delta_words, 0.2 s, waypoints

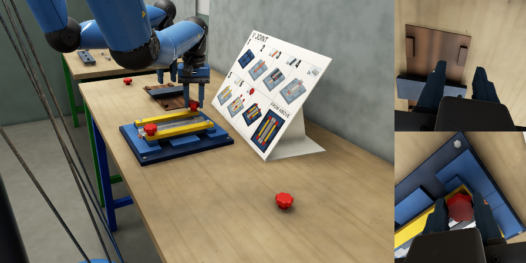R -8 376 932, 0 100 0, 100 0 -1, 34. L -103 342 1074, 0 100 0, -90 0 -44, 37. Base. Camera 1303, 0 45 89, 100 -1 0

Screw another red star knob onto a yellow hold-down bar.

R right 1 down 2 cw 54 close 34 L right 0 B500500500
